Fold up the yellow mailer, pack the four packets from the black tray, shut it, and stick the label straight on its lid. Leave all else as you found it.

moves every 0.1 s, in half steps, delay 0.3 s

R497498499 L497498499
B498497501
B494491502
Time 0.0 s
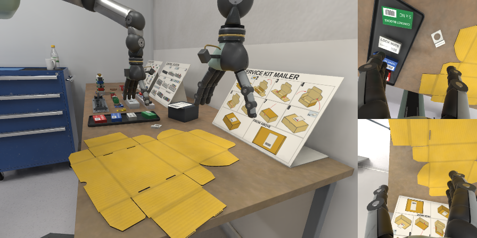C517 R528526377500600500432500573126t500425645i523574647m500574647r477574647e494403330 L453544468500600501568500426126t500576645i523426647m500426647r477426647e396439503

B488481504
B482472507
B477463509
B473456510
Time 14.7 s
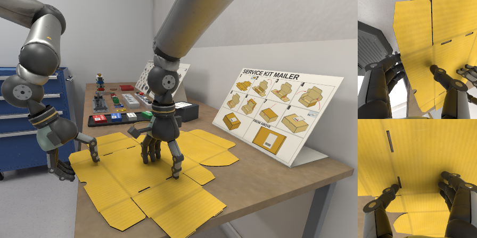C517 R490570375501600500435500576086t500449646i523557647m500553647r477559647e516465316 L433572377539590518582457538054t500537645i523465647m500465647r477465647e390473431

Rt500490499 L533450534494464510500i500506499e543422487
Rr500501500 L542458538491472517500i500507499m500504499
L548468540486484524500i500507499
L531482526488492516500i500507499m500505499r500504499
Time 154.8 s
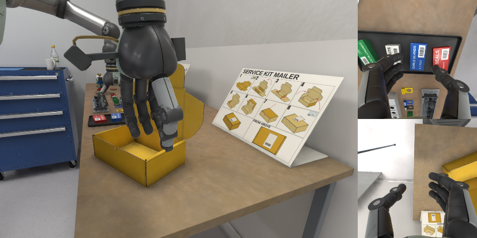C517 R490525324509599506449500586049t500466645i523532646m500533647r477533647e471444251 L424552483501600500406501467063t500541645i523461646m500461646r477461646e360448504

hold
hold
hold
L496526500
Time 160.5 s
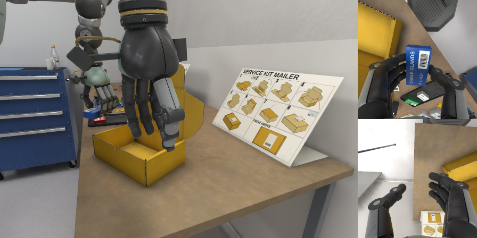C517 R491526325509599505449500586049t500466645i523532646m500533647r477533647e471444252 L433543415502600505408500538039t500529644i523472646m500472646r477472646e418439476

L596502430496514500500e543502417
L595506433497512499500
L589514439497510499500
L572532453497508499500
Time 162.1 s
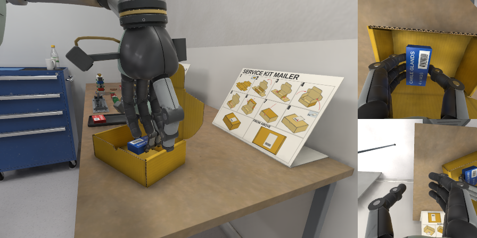C517 R490525325509599506449500586049t500466645i523532646m500533647r477533647e471444252 L476556383500600500422500562039t500529644i523472646m500472646r477472646e439450438

hold
hold
L499524503
L499548503
L499550503
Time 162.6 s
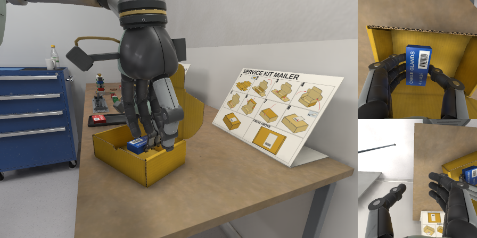C517 R490525325509599506449500586049t500466645i523532646m500533647r477533647e472444252 L476556383500600500422500562039t500529644i523472646m500472646r477472646e439450438

L501542502
L498532501
L496524500t500471490r500519494
L498514501
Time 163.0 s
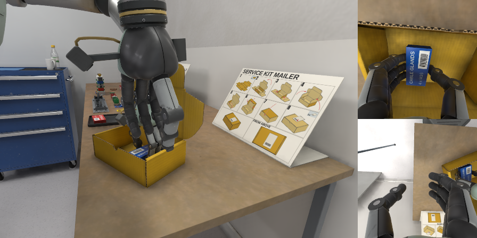C517 R490526325509599506449500586049t500466645i523532646m500533647r477533647e472444252 L476565383500600500422500562039t500529644i523472646m500472646r477472646e439455437

hold
hold
Lt500477493i500513497m500513497r500514497
Lt500492498i500505499m500504499r500505499
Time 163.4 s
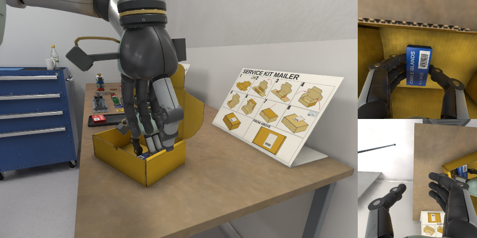C517 R490525325509599506449500586049t500466645i523532646m500533647r477533647e472444252 L476569383500600500422500562039t500529644i523472646m500472646r477472646e439459435

Lt500501500i500499500m500499500r500499500
hold
Li500499500m500499500r500499500
Lt500500499i500499500m500499500r500499500
Lt500502500i500497500m500497500r500497500
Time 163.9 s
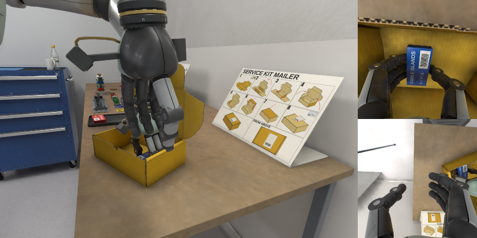C517 R490525325509599506449500586049t500466645i523532646m500533647r477533647e472444252 L476569383500600500422500562043t500532645i523471647m500471646r477471646e439459436

Lt500506500i500492500m500493500r500493500
Lt500511500i500490500m500490500r500490500
L496498500i500491500m500491500r500491500
Lm500494500
Lt500503500
hold
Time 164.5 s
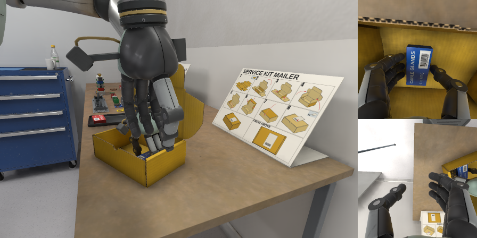C517 R490525325509599506449500586049t500466645i523532646m500533647r477533647e472444252 L476569383500600500422500562058t500539645i523463647m500463646r477463646e439459435

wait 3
L498492501
L497458499
L495420498
L488402500500498500500
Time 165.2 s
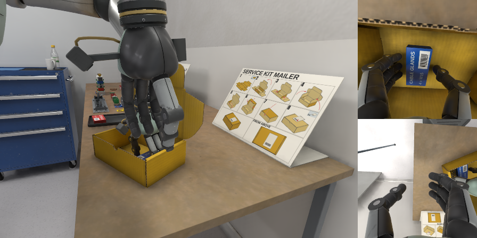C517 R490525325509599506449500586049t500466645i523532646m500533647r477533647e472444252 L476569383500600500422500562066t500543645i523459647m500459646r477459646e439459436

L478404506e494440526
L445428533502492499500e483452551
L410456560503488498500e472454573
L387478577504486500500e464458582
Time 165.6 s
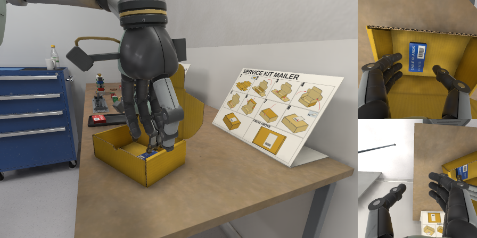C517 R490525325509599506449500586049t500466645i523532646m500533647r477533647e472444252 L475553383501600500421501561066t500543645i523459647m500459646r477459646e439451439

L381488583504484500500e457468583
L379494583503478501500e449486586
L386492587503474501500
L390496594503464501500
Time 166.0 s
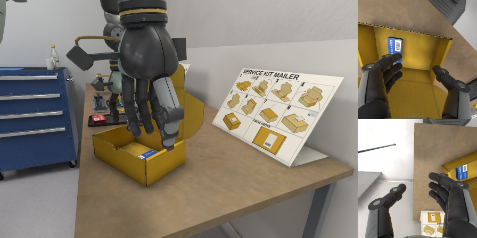C517 R490526325509599505449500586049t500466645i523532646m500533647r477533647e472443252 L456544396502600503416500554066t500543645i523459647m500459646r477459646e433440454

L396496602501454502500
L403498605498448501500e391500600
L407500609498444501500e369498598
L420502611498446501500e350506588
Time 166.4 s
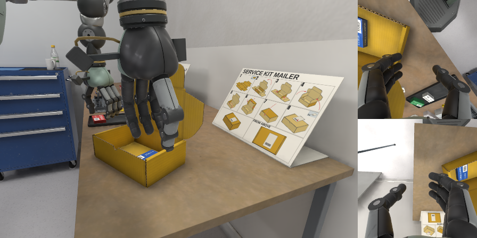C517 R490525325509599506449500586049t500466645i523532646m500533647r477533647e471444252 L432543416502600504406501533066t500543645i523459647m500459646r477459646e420438474

L431506614498448501500e327512581
L445508618497452499500e319516558
L455510621497454499500e322530533
L462514624497456499500e338530513
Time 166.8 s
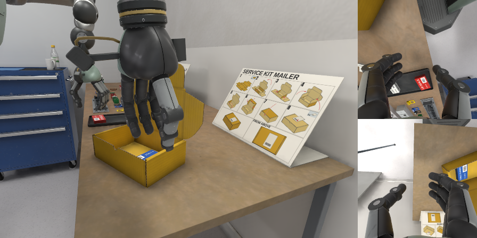C517 R490525325509599506449500586049t500466645i523532646m500533647r477533647e471444252 L414544441501600503400501493066t500543645i523459647m500459646r477459646e391439496

L469518621497460499500e368528498
L486536595500472500500e434524496
L501554564500484500500e484528500
L509538532e507514501
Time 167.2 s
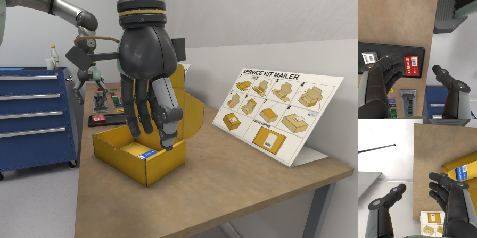C517 R490525325509599506449500586049t500466645i523532646m500533647r477533647e471444252 L404546468500600500408501460066t500543645i523459647m500459646r477459646e351444504

L503512510502498499500e507502501
Le503500501
hold
hold
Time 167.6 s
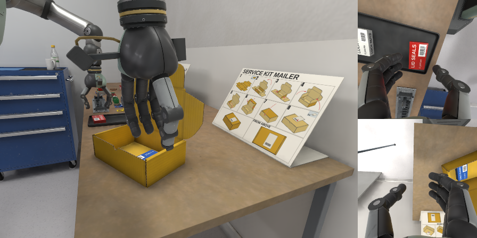C517 R490525325509599505449500586049t500466645i523532646m500533647r477533647e472444252 L404555480500600499413500450066t500543645i523459647m500459646r477459646e343449504

hold
hold
L501498497
R499500498 L503498496
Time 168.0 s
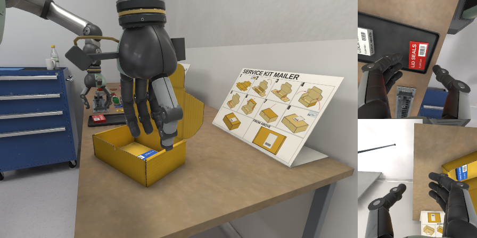C517 R490525325509599505449500586049t500466645i523532646m500533647r477533647e471444252 L404554480500600500413500450066t500543645i523459647m500459646r477459646e342449504

hold
hold
R499498498
hold
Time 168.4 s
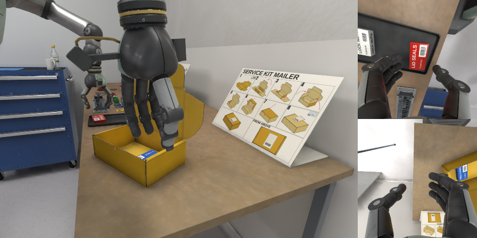C517 R490526325509599505449500586049t500466645i523532646m500533647r477533647e471444252 L404554479500600500413500450066t500543645i523459647m500459646r477459646e343449504

L502512495
Re503500501 L507538487e527522503
L510554485500502500500e538528502
L509552488e537524500
L508542493
L505532497
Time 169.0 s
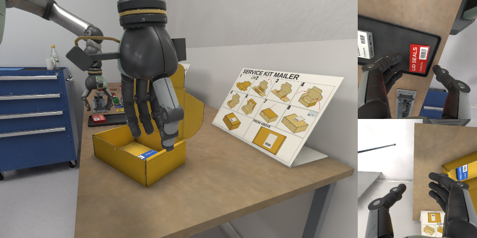C517 R490525325509599506449500586049t500466645i523532646m500533647r477533647e471444252 L405558478500600500413500450066t500543645i523459647m500459646r477459646e346451504

L500520500
L498508501
L499502498500500500500
L499498498
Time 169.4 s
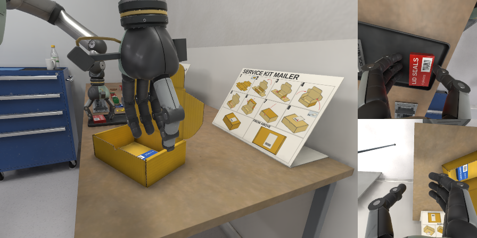C517 R490526325509599505449500586049t500466645i523532646m500533647r477533647e471444252 L407568476500600500413500451066t500543645i523459647m500459646r477459646e352455504

hold
Lt500497500i500503500m500503500r500503500
Lt500493500i500507500m500507500r500507500
Lt500490500i500510500m500510500r500510500
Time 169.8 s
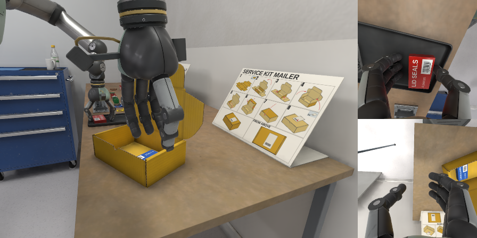C517 R490525325509599505449500586049t500466645i523532646m500533647r477533647e471444252 L407569477500600500413500451066t500543645i523459647m500459646r477459646e353455504

Lt500488500i500511500m500511500r500511500
Lt500498500i500501500m500501500r500501500
Lt500489498i500505499m500504499r500504499
Lt500477493i500512497m500510497r500510497
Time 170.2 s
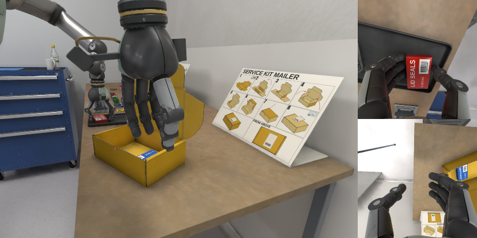C517 R490525325509599505449500586049t500466645i523532646m500533647r477533647e471444252 L408569477500600500413500451053t500537645i523466647m500466647r477466646e352455504

Lt500469489i500517496m500516496r500516496
Li500517496
Lt500470489i500520495m500518496r500517496
hold
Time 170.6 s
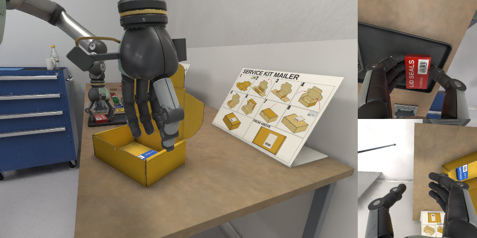C517 R490525325509599505449500586049t500466645i523532646m500533647r477533647e471444252 L408569477500600500413500451046t500532644i523468646m500468646r477469646e352455504

hold
Lm500518496
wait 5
L500488500
L504468503
L502440499
L492410491
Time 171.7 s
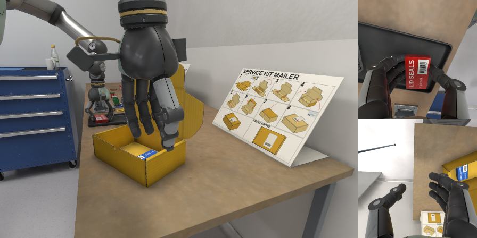C517 R490525325509599505449500586049t500466645i523532646m500533647r477533647e471444252 L408569477500600500413500451045t500532644i523468646m500469646r477470646e352455504

L489400467500506500500
L492408433501520502500e521464500
L503436400504532503500e579468502
L518470377504544503500e635476496
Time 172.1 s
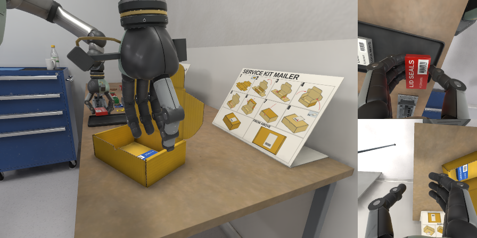C517 R490526325509599505449500586049t500466645i523532646m500533647r477533647e471444252 L408557476501600500413500451045t500532644i523468646m500469646r477470646e348451504

L533492367504552503500e676484479
L545498367504554503500
L555498373504554503500
L571498380500556500500e671480404
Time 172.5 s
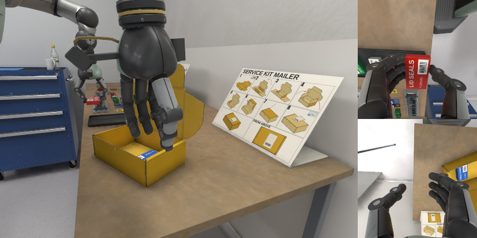C517 R490525325509599505449500586049t500466645i523532646m500533647r477533647e471444252 L409543456501600502404501472045t500532644i523468646m500469646r477470646e362445504

L582500388500556500500e646468396
L587498397502554499500e620480394
L590500399499550498500e592496403
L590504406496542500500e570506413
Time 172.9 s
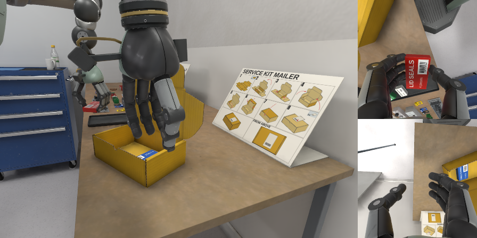C517 R491526325509599505449500586049t500466645i523532646m500533647r477533647e471444252 L422543428501600504401500513045t500532644i523468646m500469646r477470646e403442489

L588508412494536501500e558510419
L584514421494530501500e548516425
L572532437494522501500e537528436
L550558463496510500500e525544454
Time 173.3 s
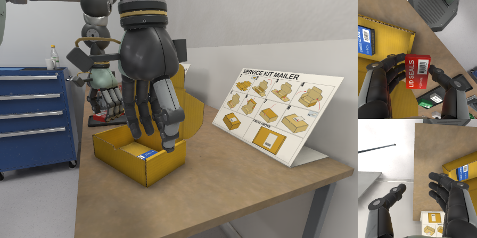C517 R490526325509599505449500586049t500466645i523532646m500533647r477533647e471445252 L442544405501600504412499548045t500532644i523468646m500469646r477470646e425440467

L526558485e514542476
L506534499499500498500e505526493
Le502502499
hold
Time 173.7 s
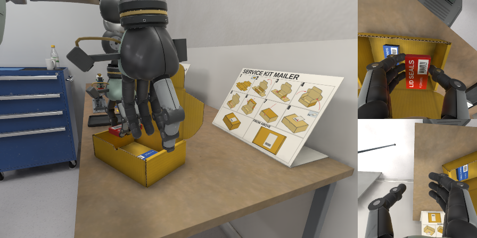C517 R491526325509599506449500586049t500466645i523532646m500533647r477533647e471444252 L458551391499600500421499562045t500532644i523468646m500469646r477470646e434446453

hold
hold
L498498501
R497496502 L497498502
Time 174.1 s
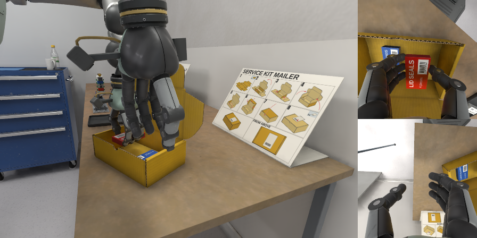C517 R490525325509599505449500586049t500466645i523532646m500533647r477533647e472444252 L459555391500600500421500562045t500532644i523468646m500469646r477470646e435448451

R495496503 L495498503
hold
hold
hold
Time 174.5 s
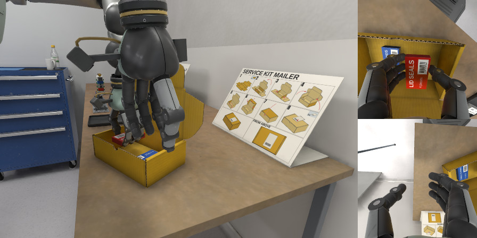C517 R490526325509599506449500586049t500466645i523532646m500533647r477533647e471444252 L459556391500600500421500562045t500532644i523468646m500469646r477470646e435449452

L497522502
L496546505
L496552505
L497542504499502498500
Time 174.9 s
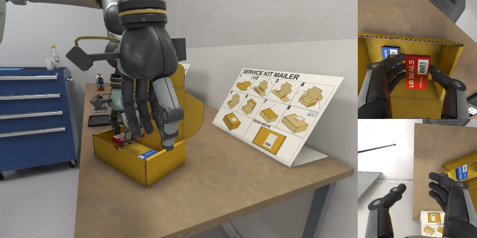C517 R490525325509599506449500586049t500466645i523532646m500533647r477533647e472444252 L459556391500600500421500562045t500532644i523468646m500469646r477470646e434449452

L497534502
L497526502
L498514501
hold
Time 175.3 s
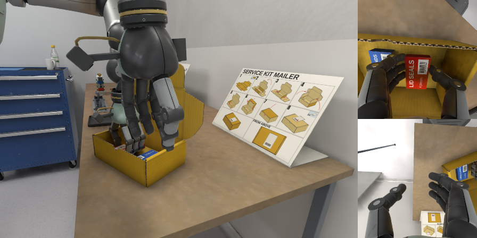C517 R490525325509599505449500586049t500466645i523532646m500533647r477533647e472444252 L458567392500600500422500562045t500532644i523468646m500469646r477470646e435456451

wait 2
Lt500485496i500510498m500509498r500509498
Lt500501500i500501500m500501500r500501500
Li500499500m500499500r500499500
hold
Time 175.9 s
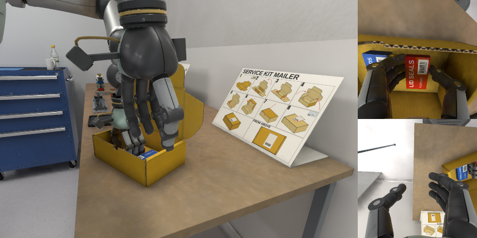C517 R490525325509599506449500586049t500466645i523532646m500533647r477533647e472444252 L458570392500600500422500562045t500532644i523468646m500469646r477470646e434458451

Lt500499500i500499500m500499500r500499500
Li500499500m500499500r500499500
Lt500503500i500496500m500496500r500496500
Li500495500m500495500r500495500
Lt500504500i500495500m500497500r500497500
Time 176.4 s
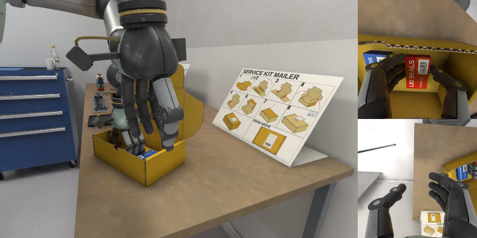C517 R490525325509599506449500586049t500466645i523532646m500533647r477533647e472444252 L458569392500600500422500562050t500535644i523466646m500467646r477468646e434458451

Li500498500
Lt500503499i500501500
Li500501500
hold
